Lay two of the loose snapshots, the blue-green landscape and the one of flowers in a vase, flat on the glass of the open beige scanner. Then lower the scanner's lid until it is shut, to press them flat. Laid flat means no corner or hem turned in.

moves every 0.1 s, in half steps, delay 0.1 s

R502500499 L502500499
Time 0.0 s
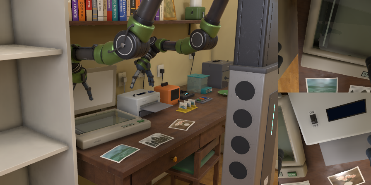C514 R508585658492600500575506566126t500425646i512574647m488574647e581519604 L435585573497600504564499576126t500575645i512426647m488426647e498517512

L501504498
Re500510500 L501510498e500510500
R501500498e501522498 L501520498e500520500
Re502534499 L502530499e500532500
Re502540499 L502538501e500540500
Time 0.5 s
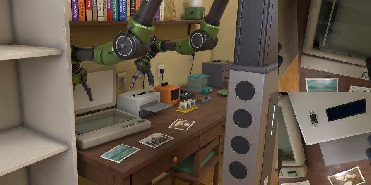C514 R508585658492600500575506565126t500425646i512574647m488574647e581520603 L435587573497600504564499576126t500575645i512426647m488426647e498518512

Re502546499 L502544501e500544500
Re501546498 L500546500e500546500
Re500544500 L501544498e500544500
Re499538502 L501538498e500538500
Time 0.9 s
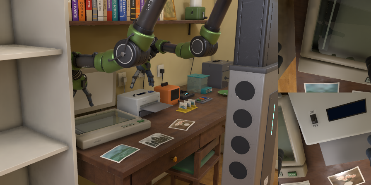C514 R508585658492600500575506565126t500425646i512574647m488574647e581529603 L435595573497600504564499576126t500575645i512426647m488426647e498527512

R502502501 L501530498e500530500
L502518499
hold
L502504499
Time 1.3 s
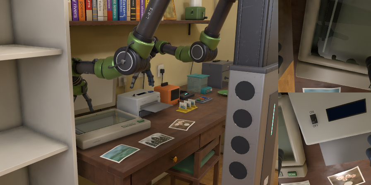C514 R508585658492600500575506566126t500425646i512574647m488574647e581533603 L435599573497600504564499576126t500575645i512426647m488426647e498531512

hold
hold
hold
L502492501495500503500t500496500i500504500m500504500
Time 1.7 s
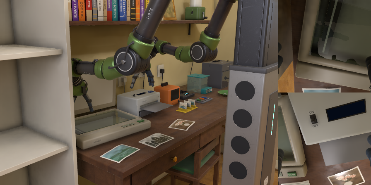C514 R508585658492600500575506565126t500425646i512574647m488574647e581533603 L435599573497600504564499576126t500575645i512426647m488426647e498531512

L504482501490502506500t500488500i500512500m500512500
L508470502485506511500t500488500i500512500m500512500
L512466501484512512500t500489500i500511500m500511500
L517468498490516516500t500489500i500511500m500511500
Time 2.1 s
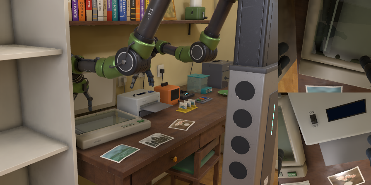C514 R508585658492600500575506565126t500425646i512574647m488574647e581533603 L436595573492600497567508574106t500562646i512439647m488439647e500531513

L518476494494520517500t500489500i500511500m500511500
L521484491498524516500t500489500i500511500m500511500
L521486489500526515500t500489500i500511500m500511500
R501500498 L526492486500526515500t500489500i500511500m500511500
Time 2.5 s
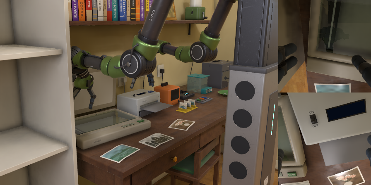C514 R508585658492600500575506566126t500425646i512574647m488574647e581533603 L439591572482598496575516565080t500549646i512452647m488452647e505534511

L529494483500526515500t500489500i500511500m500511500
L535500478498524514500t500489500i500512500m500512500
L540504473496524515500t500488500i500512500m500512500
L545510470494524515500t500488500i500512500m500512500
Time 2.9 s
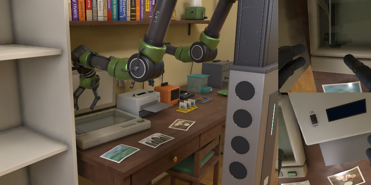C514 R508585658492600500575506566126t500425646i512574647m488574647e581533603 L444591569473596499582523553053t500536646i512466647m488466647e512537507

L546514467494524517500i500508500m500508500
L546520465494524517500t500497499i500503499m500503499
L549522463494524515500t500496500i500504500m500504500
L549524463494524515500t500497499i500502499m500502499
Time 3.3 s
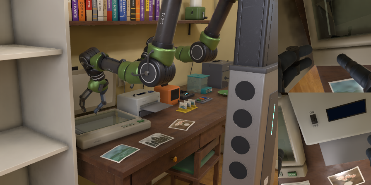C514 R508585658492600500575506566126t500425646i512574647m488574647e581533603 L451593564465594500585532542038t500528646i512473647m488473647e520539502

L549524461495524513500i500502500m500502500
L547524463496526514500
L546524465496526514500t500498500i500501500m500501500
L545526464496526514500i500502500m500502500
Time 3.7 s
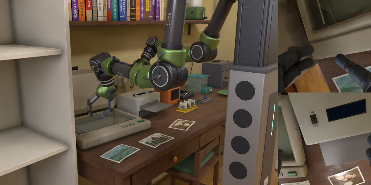C514 R508585658492600500575506566126t500425646i512574647m488574647e581533603 L459597558458590503587540528033t500525645i512475646m488475646e529540494

L542526466496526514500t500499500
L542526466496526514500
L540526467496526514500t500499500i500501500m500501500
L537528468495524513500t500501500i500499500m500499500
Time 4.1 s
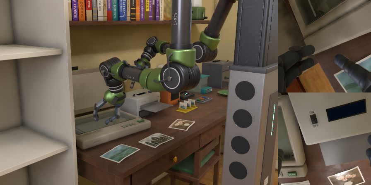C514 R508585658492600500575506566126t500425646i512574647m488574647e581533603 L466601552450586509587549512030t500524645i512477646m488477646e540540484

L535528470495524513500i500501500m500501500
L532528471494526515500t500501500
L532528471496526515500i500501500m500501500
L530530471496526515500
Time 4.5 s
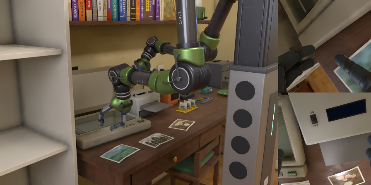C514 R508585658492600500575506566126t500425646i512574647m488574647e581533603 L471605548446583513584555499030t500524645i512477646m488477646e544539479

L530530471496526514500
L528532472495526513500
L527534474495524513500
L527536476495524513500
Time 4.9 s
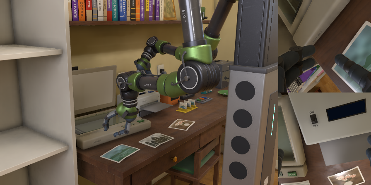C514 R508585658492600500575506566126t500425646i512574647m488574647e581533603 L476611543441578520577562483030t500524645i512477646m488477646e551537471

L526538478495524511500
L522538481496520509500
L519538484496516507500
L511536488498512506500
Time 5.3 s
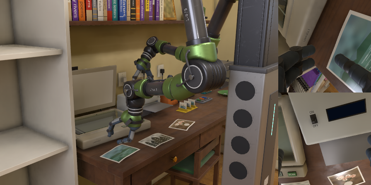C514 R508585658492600500575506566126t500425646i512574647m488574647e581533603 L480617539439575526570566473030t500524645i512477646m488477646e553536466

L508532492499508504500
L505522495
hold
hold
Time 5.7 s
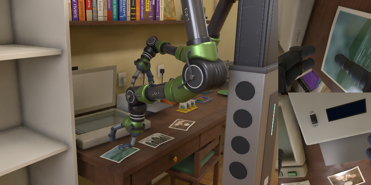C514 R508585658492600500575506566126t500425646i512574647m488574647e581533603 L481621539439574527568567470030t500524645i512477646m488477646e553536466

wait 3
L499502498
L497506495
L496510493
L498512493
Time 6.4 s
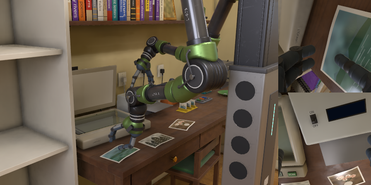C514 R508585658492600500575506566126t500425646i512574647m488574647e581533603 L481621538439574527568567470030t500524645i512477646m488477646e553536466

L499514496
L501514498
L500514500
L502514501
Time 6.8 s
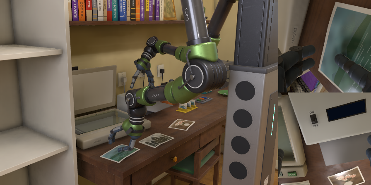C514 R508585658492600500575506566126t500425646i512574647m488574647e581533603 L480623538439574527568567470030t500524645i512477646m488477646e553536467

L502514501
L502514499
L501502498t500501501
hold
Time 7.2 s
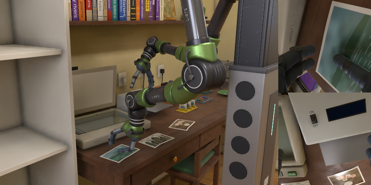C514 R508585658492600500575506566126t500425646i512574647m488574647e581533603 L481625538439574527568567470027t500521644i512477646m488477646e552536467

Lt500503502
Lt500503501
Lt500503501
hold
Lt500503501
L511502490t500504501
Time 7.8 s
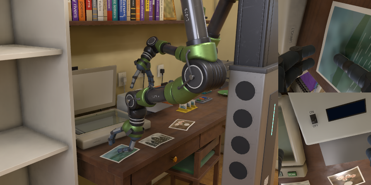C514 R508585658492600500575506565126t500425646i512574647m488574647e581533603 L481624538439574527568567470029t500523645i512477646m488477646e553536467

L524504479
L545506462
L561506448t500504501
L572504436
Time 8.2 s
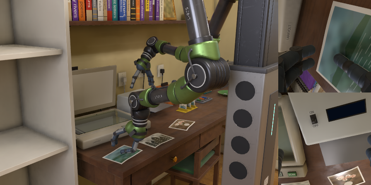C514 R508585658492600500575506566126t500425646i512574647m488574647e581533603 L485624534439574527568567470028t500523645i512477646m488477646e554535464

L577504433t500505501
L567504441
L551504455t500506501
L530504473
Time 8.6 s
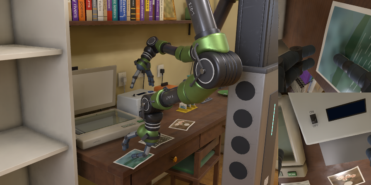C514 R508585658492600500575506566126t500425646i512574647m488574647e581533603 L497624523439574527568567470028t500523645i512477646m488477646e558528450

L516502488
L508492494t500506501
L503476497
L501474498
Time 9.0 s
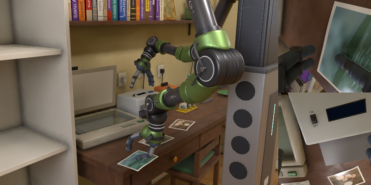C514 R508585658492600500575506566126t500425646i512574647m488574647e581533603 L499623522439574527568567470033t500528646i512477646m488477646e558527447

L500482500t500498500
Lt500496499
hold
hold
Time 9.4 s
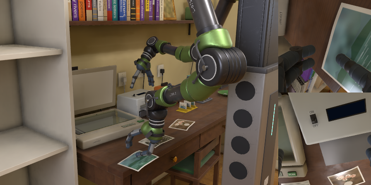C514 R508585658492600500575506566126t500425646i512574647m488574647e581533603 L499620522439574527568567470031t500525645i512477646m488477646e559526446

Lt500499500
hold
hold
L502504499
hold
hold
L501502498
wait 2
L521502485
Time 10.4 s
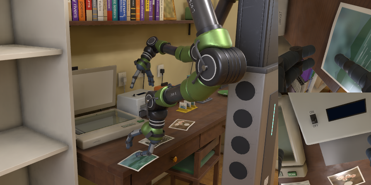C514 R508585658492600500575506566126t500425646i512574647m488574647e581533603 L499621522439574527568567470030t500524646i512477646m488477646e559526446

L543502472
L556502461
L556502459
L549502463
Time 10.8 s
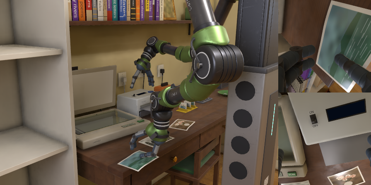C514 R508585658492600500575506566126t500425646i512574647m488574647e581533603 L505621518439574527568567470030t500524646i512477646m488477646e553524439

L543504470
L535508476
L528518480
L520538487
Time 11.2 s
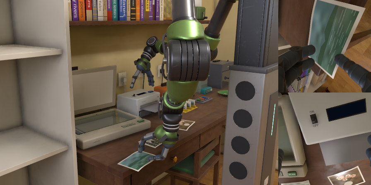C514 R508585658492600500575506566126t500425646i512574647m488574647e581533603 L512621513439574527568567470030t500524646i512477646m488477646e531520431

L510556492
L499556502
L490542508
L482522514
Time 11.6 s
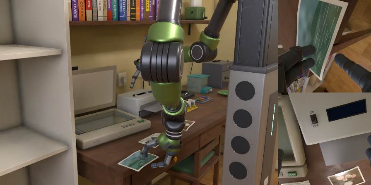C514 R508585658492600500575506566126t500425646i512574647m488574647e581533603 L514628511439574527568567470030t500524646i512477646m488477646e520522435

L477510519
L475504518
L475502516t500496500i500503500m500503500
L483500510t500495500i500504500m500504500
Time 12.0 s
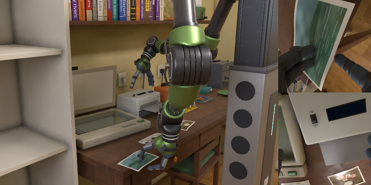C514 R508585658492600500575506565126t500425646i512574647m488574647e581533603 L511631514439574527568567470030t500524646i512477646m488477646e538524437

L491496504t500495500i500504500m500504500
L498494501t500495500i500504500m500504500
L500492500t500495500i500504500m500504500
L502492501t500495500i500504500m500504500
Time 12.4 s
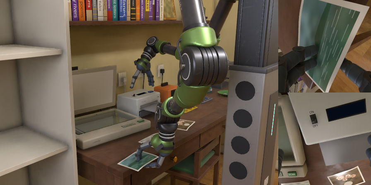C514 R508585658492600500575506565126t500425646i512574647m488574647e581533603 L508630515439574527568567470020t500519646i512481646m488481646e545525439

L502490499t500495500i500504500m500504500
L501490498t500495500i500504500m500504500
L500490500t500495500i500504500m500504500
L500492500t500495500i500504500m500504500
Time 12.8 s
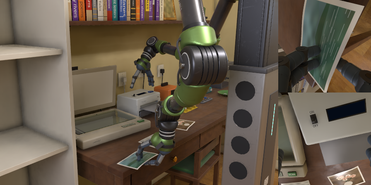C514 R508585658492600500575506566126t500425646i512574647m488574647e581533603 L509628515439574527568567470010t500513646i512486646m488486646e545524438

L502492501t500495500i500504500m500504500
Lt500495500i500505500m500505500
Lt500494500i500505500m500505500
Lt500494500i500506500m500506500
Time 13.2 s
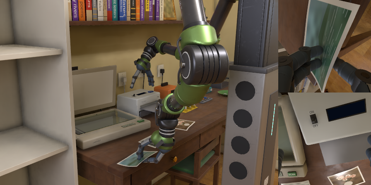C514 R508585658492600500575506566126t500425646i512574647m488574647e581533603 L509627515439574527568567470002t500508646i512489647m488489647e545524437

Lt500498499i500507499m500507499
Li500509499m500508499
Li500505498m500509498
Lt500493498i500505498m500505498
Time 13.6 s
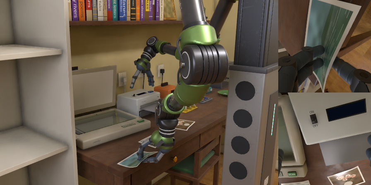C514 R508585658492600500575506565126t500425646i512574647m488574647e581533603 L509627515439574527568567470000t500510647i512492649m488492648e545524437

Lt500492497
hold
hold
L495480505
L486456515
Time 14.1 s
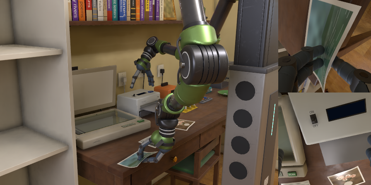C514 R508585658492600500575506565126t500425646i512574647m488574647e581533603 L509627515439574527568567470000t500509647i512491648m488492648e545523437

L473430532499500502500
L458416549499502502500
L441414567499504504500
L425422580500506506500i500505498
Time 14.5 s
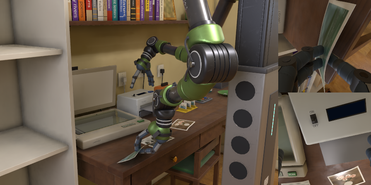C514 R508585658492600500575506566126t500425646i512574647m488574647e581533603 L505617520439574528568567469000t500508647i512492648m488492648e552523438

L415434589500508508500
L409446594497508510500
L405454595497508510500
L405458595496510507500
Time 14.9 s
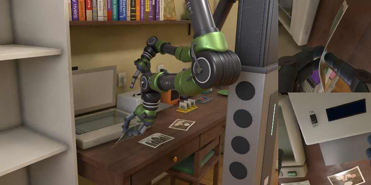C514 R508585658492600500575506565126t500425646i512574647m488574647e581533603 L491604534437572530564569466000t500508647i512492648m488492648e556530451

L403460595497510505500
L402462596497512503500
L400464596498512499500
L400466596501514498500
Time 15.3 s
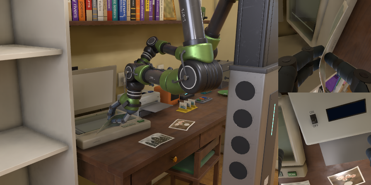C514 R508585658492600500575506566126t500425646i512574647m488574647e581533603 L473596553437570533559571461000t500508647i512492648m488492648e546539474

L399470593501516496500
L400478592501516496500
L402498590502518494500
L409522588503516490500
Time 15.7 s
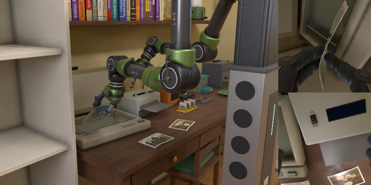C514 R508585658492600500575506565126t500425646i512574647m488574647e581533603 L457592567441571538557570456000t500508647i512492648m488492648e536541488

L429560574503512490500
L452588556502508492500
L478598536
L492590521
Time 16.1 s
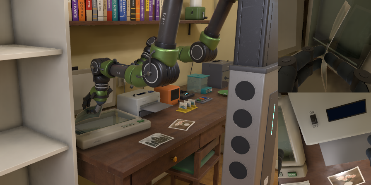C514 R508585658492600500575506565126t500425646i512574647m488574647e581533603 L444600581448574543557567452000t500508647i512492648m488492648e522539503

L501570513
L504554507
L503532503
hold
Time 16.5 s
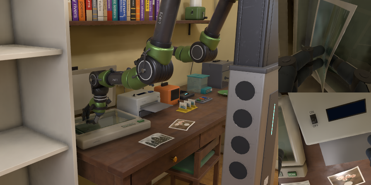C514 R508585658492600500575506566126t500425646i512574647m488574647e581533603 L443613585449574544556567452000t500508647i512492648m488492648e518538507

L502506499
hold
hold
hold
L502502501490500489500
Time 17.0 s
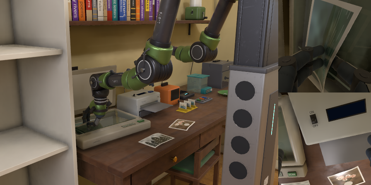C514 R508585658492600500575506565126t500425646i512574647m488574647e581533603 L443615585449574544557567452000t500509647i512491648m488492648e518538508

L501502502481500478500
L501500502473500468500
L499500502472500466500
L501500498470500465500t500499498i500501498m500500498
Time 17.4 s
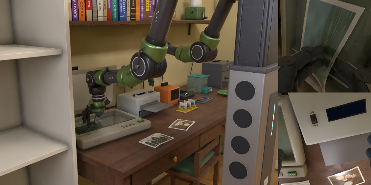C514 R508585658492600500575506565126t500425646i512574647m488574647e581533603 L443615585461586534565552445000t500509647i512491648m488492648e510534515

L503500497470500465500t500508499i500492499m500492499
L505500495470500465500t500514499i500487499m500487499
L505500497473500468500t500515499i500486499m500486499
L505500495481500477500t500514500
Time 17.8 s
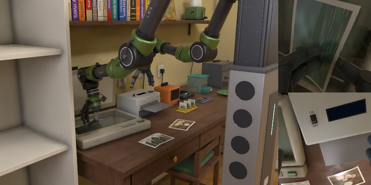C514 R508585658492600500575506566126t500425646i512574647m488574647e581533603 L444615585477595520573531438015t500515645i512483647m488483647e501528524

L506500493t500512500i500496500m500496500
L508500492t500509500
L508500492498500499500
Lt500504501
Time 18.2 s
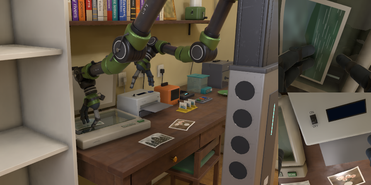C514 R508585658492600500575506566126t500425646i512574647m488574647e581533603 L445615584484598514575521437034t500528645i512477647m488477647e495523530

Lt500501501
Lt500500501
Lt500499501
Lt500498501
Lt500498501
R505502495502496501500t500508500i500492500m500492500 L501496498503500503500t500497501
